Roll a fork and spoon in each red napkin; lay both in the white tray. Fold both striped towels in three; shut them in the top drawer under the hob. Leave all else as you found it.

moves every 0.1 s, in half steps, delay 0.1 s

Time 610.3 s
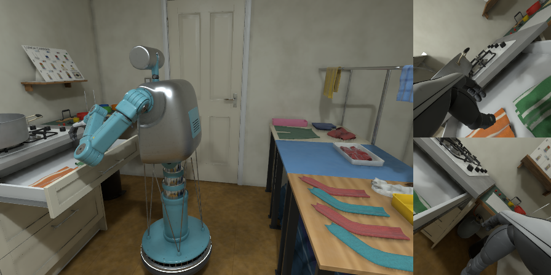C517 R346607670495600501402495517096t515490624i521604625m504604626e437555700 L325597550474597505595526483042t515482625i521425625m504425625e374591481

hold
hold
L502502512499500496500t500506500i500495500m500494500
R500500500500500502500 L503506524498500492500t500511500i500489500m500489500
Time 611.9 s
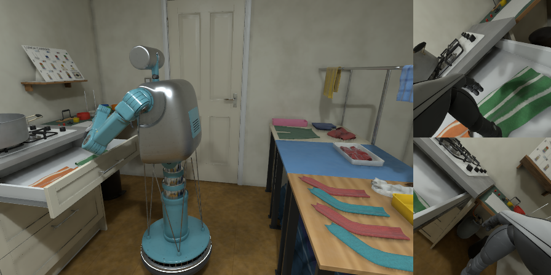C517 R346607670494600501402494517096t515490624i521604625m504604626e438554700 L329612583507600499598493483085t515503625i521403625m504403625e366590512

L503548542499500488500e491488526
L502554530499500488500
L501556514
L501552504
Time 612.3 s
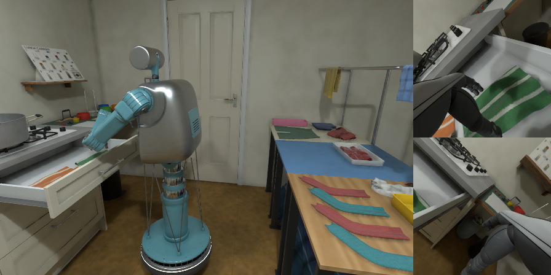C517 R346607670494600501402494517096t515490624i521604625m504604626e438554700 L330623591515599497597484483085t515503625i521403625m504403625e363587518

L500542500
L500530500500500500500
L500516500
hold
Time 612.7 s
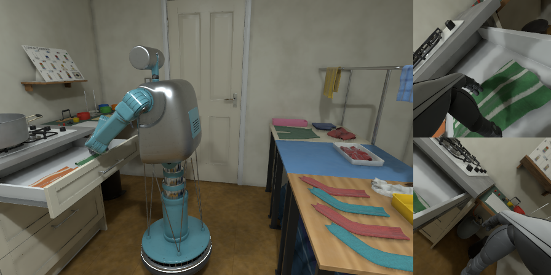C517 R346607670494600501402494517096t515490624i521604625m504604626e438554700 L330631591516599497597484483085t515503625i521403625m504403625e366590518

hold
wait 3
L500506500
L500512500
L500516500
